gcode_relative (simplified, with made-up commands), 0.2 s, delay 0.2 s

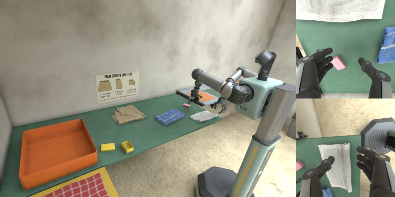R 375 -109 93, 18 0 -98, -98 1 -18, 57, tips 0 -38 145, 23 37 147, 0 37 147, -23 36 147. L 603 38 105, 12 2 -99, 5 100 2, 66, tips 0 43 145, 23 -41 146, 0 -41 147, -23 -41 147. Base. Camera -435 1313 830, 76 -51 -42, -53 -84 7

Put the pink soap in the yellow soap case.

T1 G91 G1 X0.0 Y0.0 Z0.0 A0.0 B0.0 C0.0 S57.9
T2 G91 G1 X17.9 Y-8.7 Z-4.8 A-0.4 B-0.6 C6.8 S68.7
T2 M100 (thumb) 0.0 1.1 0.0
T2 M100 (index) 0.0 -1.1 0.0
T2 M100 (middle) 0.0 -1.1 0.0
T2 M100 (ring) 0.0 -1.1 0.0
